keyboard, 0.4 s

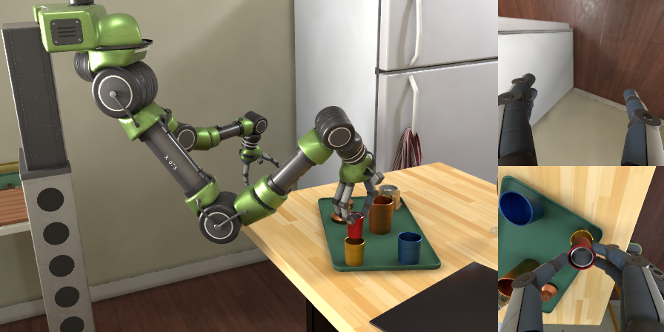R 229 544 1195, -1 100 0, -84 -1 -54, 33, tips 0 -26 145, 12 24 147, -12 25 147. L 18 758 2091, 35 88 32, -84 45 -30, 126, tips 0 75 145, 12 -74 147, -12 -74 147. Base. Camera 1588, -1 33 95, 100 4 0

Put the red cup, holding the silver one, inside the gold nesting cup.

R> x15
